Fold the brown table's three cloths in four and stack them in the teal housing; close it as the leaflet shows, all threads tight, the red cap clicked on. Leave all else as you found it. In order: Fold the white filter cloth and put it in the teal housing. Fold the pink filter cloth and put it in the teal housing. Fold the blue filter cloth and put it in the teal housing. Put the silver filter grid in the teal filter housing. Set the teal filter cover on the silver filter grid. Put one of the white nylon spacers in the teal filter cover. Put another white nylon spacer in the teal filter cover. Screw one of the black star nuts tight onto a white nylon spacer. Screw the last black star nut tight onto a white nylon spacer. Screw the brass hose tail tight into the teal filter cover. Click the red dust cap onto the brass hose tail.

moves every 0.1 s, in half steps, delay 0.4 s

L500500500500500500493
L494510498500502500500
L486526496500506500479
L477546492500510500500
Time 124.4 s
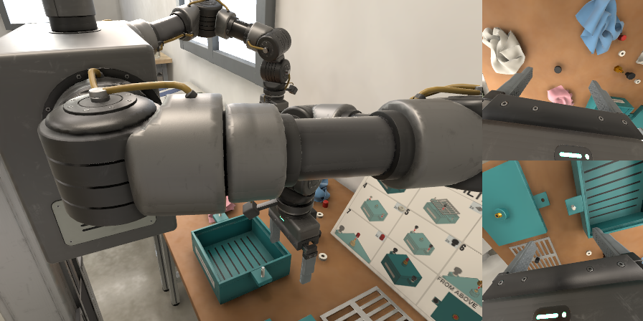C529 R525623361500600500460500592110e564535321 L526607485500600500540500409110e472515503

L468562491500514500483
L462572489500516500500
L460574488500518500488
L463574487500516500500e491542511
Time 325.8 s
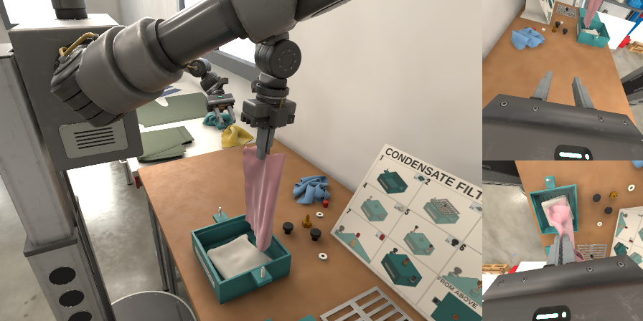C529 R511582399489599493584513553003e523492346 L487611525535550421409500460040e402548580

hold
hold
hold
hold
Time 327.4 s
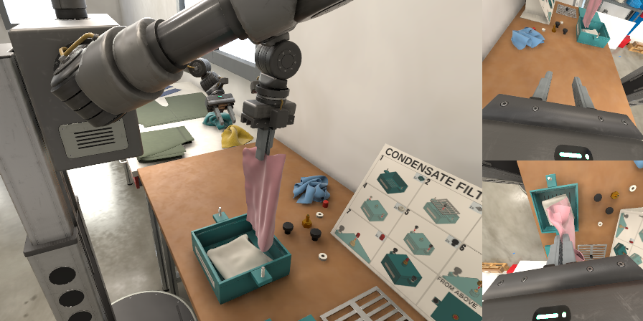C529 R511582398489599492583514554003e523492345 L487611525535550421409500460040e402548580

hold
R500504500500494500500
R502510501500486500500
R502516504500478500500
R506520506500474500500
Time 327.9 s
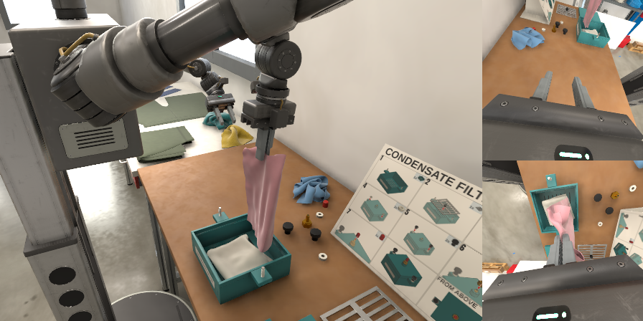C529 R511582398489599492583514554003e523492345 L487611525535550421409500460040e402548580

R506522506500478500500
R505522503500486500500
R503522502
R503522502
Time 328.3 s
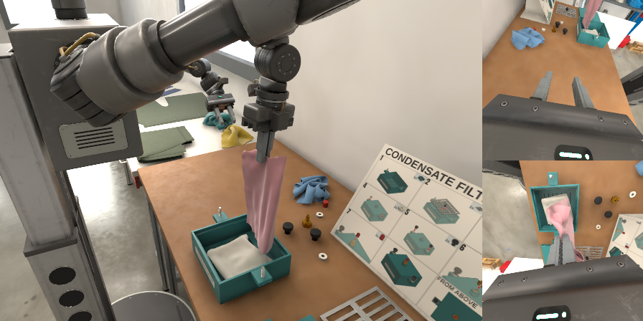C529 R512585399489599491577514563003e524493347 L487611525535550421409500460040e402548580

R502522501
R500522500
R498522499
R496520499
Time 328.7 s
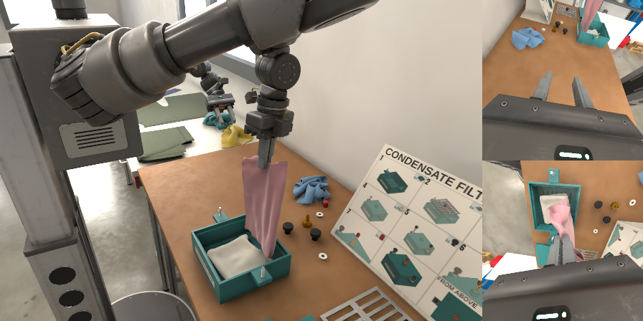C529 R513589399490599490571514569003e526496350 L487611525535550421409500460040e402548580

R492520497e505508503
R491520496e505508503
R492520494e504510501
R493516496
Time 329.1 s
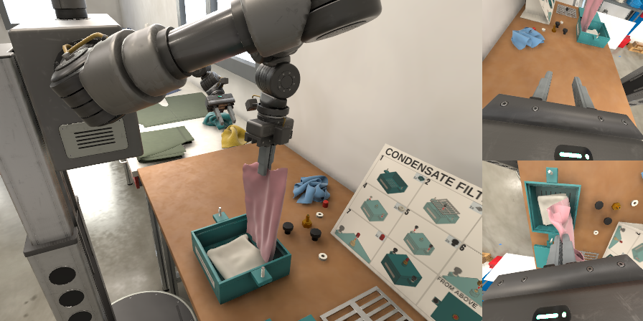C529 R513594399490599490571514569003e527499351 L487611525535550421409500460040e402548580

R495512497
R495508497
R497506498
hold
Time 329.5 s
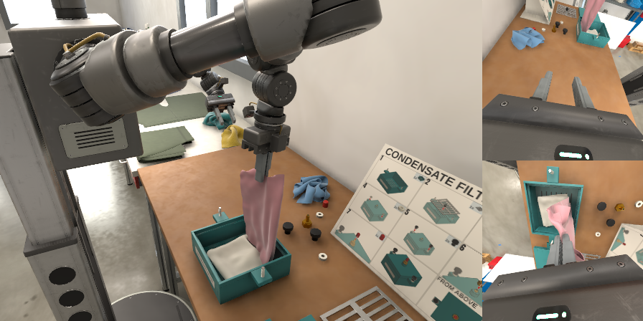C529 R511598399490599490571514569003e528501352 L487612525535550421409500460040e402548580

hold
hold
hold
hold
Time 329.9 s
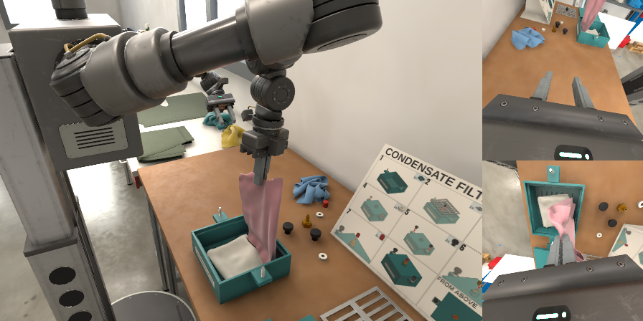C529 R511599398490599490571514569003e529502352 L487611525535550421409500460040e402548580

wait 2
R498494499500502500500
R497490501499504502500
R497484501499506502500
R497480498498508503500
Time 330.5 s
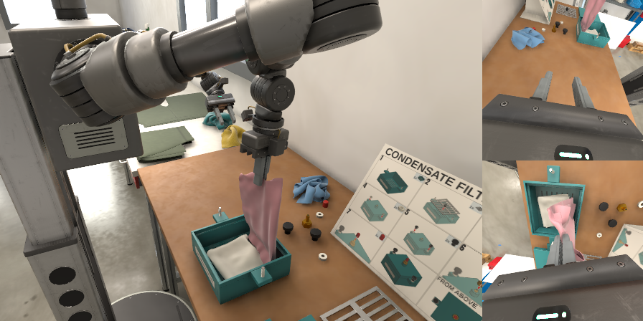C529 R511599398490599490571514569003e529503352 L487611525535550421409500460040e402548580

R493480496498510503500
R491482496498508503500
R486492493498506503500
R484502492499502502500
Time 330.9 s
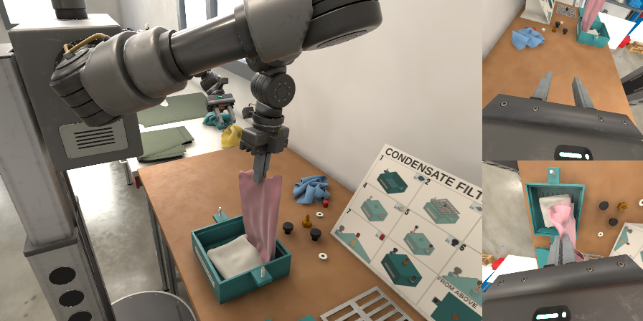C529 R510597398489599490573515566003e528501351 L487611525535550421409500460040e402548580

R482508491
R484510492
R484512492
R484514492
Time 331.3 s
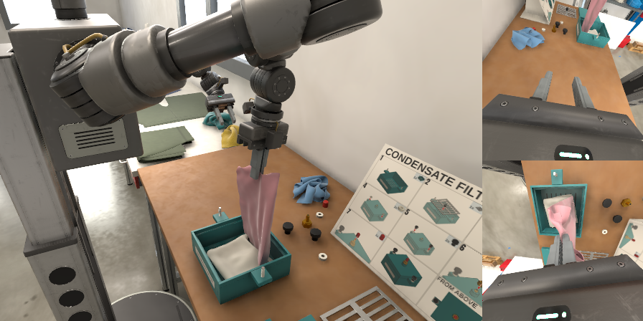C529 R507595397486598489576517562003e527500350 L487611525535550421409500460040e402548580

R484516492
R486514493
R486512493
R487512494
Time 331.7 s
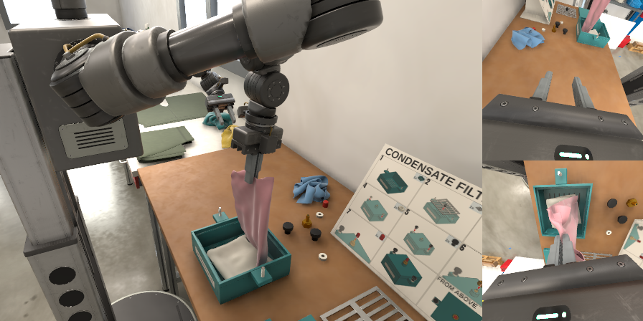C529 R505597395486598489576517562003e528501350 L487611525535550421409500460040e402548580

R491510496
R493508496
hold
hold
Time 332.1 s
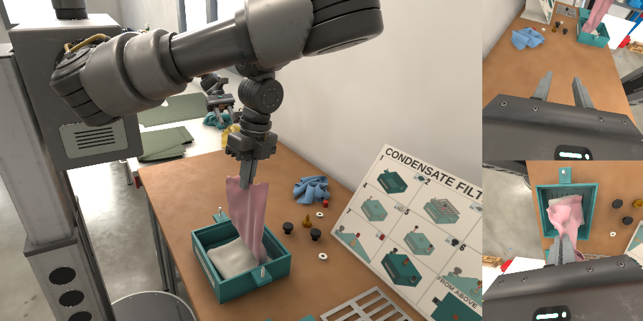C529 R502599394486598489576517562003e529503350 L487611525535550421409500460040e402548580

hold
hold
R497506498499502502500
R491512496498502503500
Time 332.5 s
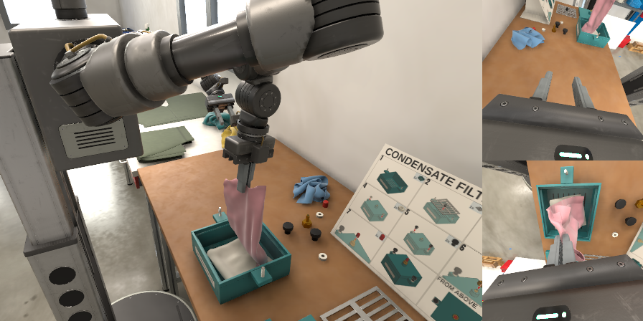C529 R501601393486598489576517562003e529505350 L487611525535550421409500460040e402548580

R486520493497502505500e506512509
R482526491496504507500e508516510
R481530490494506506500
R481530490494506506500
R481528490496504507500
